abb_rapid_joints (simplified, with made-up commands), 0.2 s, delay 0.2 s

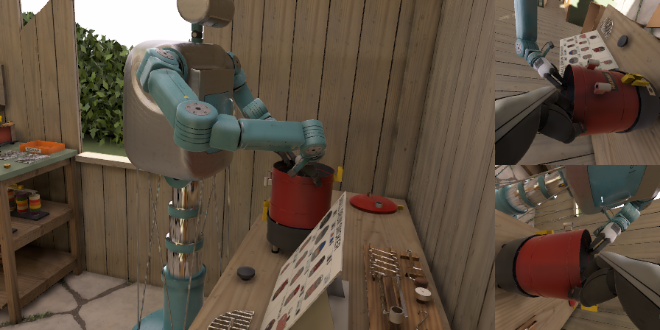R joints 64 42 -71 83 119 -62 -118, 492 -120 1053, 41 43 -80, -65 76 7, 0, tips 16 41 124, 21 51 126, 5 53 125. L joints 30 19 -64 132 -7 -90 3, 377 28 1051, 52 28 -81, -56 82 -8, 0, tips 15 -42 123, 21 -52 125, 3 -54 125. Torso joints 440. Base. Camera 663 -1216 1401, -32 91 -27, 94 35 6
T_ROB_R: MoveAbsJ [64.4,42.4,-70.5,83.3,118.7,-62.1,-118.4], v10, fine, tool0;
T_ROB_R: g_MoveTo 0.0;
T_ROB_R: Set_thumb [15.5,41.3,123.7];
T_ROB_R: Set_index [21.4,51.3,125.7];
T_ROB_R: Set_middle [4.7,53.0,125.1];
T_ROB_L: MoveAbsJ [29.7,18.9,-64.4,132.1,-7.0,-90.3,3.2], v10, fine, tool0;
T_ROB_L: g_MoveTo 0.0;
T_ROB_L: Set_thumb [15.3,-41.9,122.8];
T_ROB_L: Set_index [21.2,-51.9,124.5];
T_ROB_L: Set_middle [3.4,-53.6,124.8];
Set_torso [439.9];
Set_base [0.0,0.0,0.0];

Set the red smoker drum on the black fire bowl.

T_ROB_R: MoveAbsJ [63.0,42.1,-70.5,82.7,118.0,-61.1,-119.3], v30, fine, tool0;
T_ROB_R: Set_thumb [21.7,82.2,97.7];
T_ROB_R: Set_index [17.7,21.2,107.7];
T_ROB_R: Set_middle [5.2,35.1,114.1];
T_ROB_L: MoveAbsJ [28.5,19.9,-65.5,130.8,-9.0,-87.8,3.8], v40, fine, tool0;
T_ROB_L: Set_thumb [21.4,-79.9,99.2];
T_ROB_L: Set_index [18.7,-25.5,108.0];
T_ROB_L: Set_middle [5.5,-36.6,114.2];
Set_base [0.0,-0.1,0.0];
